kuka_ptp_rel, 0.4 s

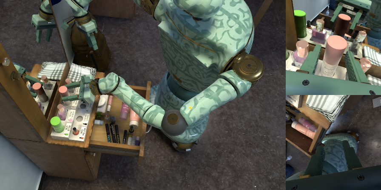R joints 8 72 22 126 139 -115 -105, 408 -346 256, 1 41 -91, -7 -91 -41, 36. L joints 93 -2 -96 81 18 -55 -84, 642 -204 250, 74 -59 -33, -62 -78 0, 48. Torso joints 129. Base. Camera 801 358 1133, -39 -35 -85, -75 65 8

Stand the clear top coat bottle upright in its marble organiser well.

L: PTP_REL {A1 0.03, A2 3.96, A3 0.84, A4 9.04, A5 2.88, A6 -6.25, A7 0.76}
